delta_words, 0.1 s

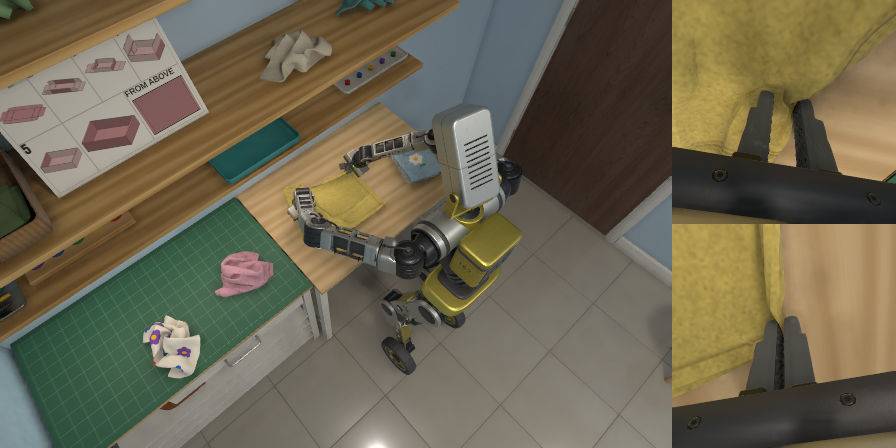R 15 1517 1155, -36 89 29, -58 -45 68, 3. L -186 1526 924, -13 98 16, -77 0 -64, 18. Base. Camera 2303, -2 86 50, 100 3 0

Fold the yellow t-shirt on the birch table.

R right 0 close 3 L left 1 down 3 near 2 close 7 B500500500
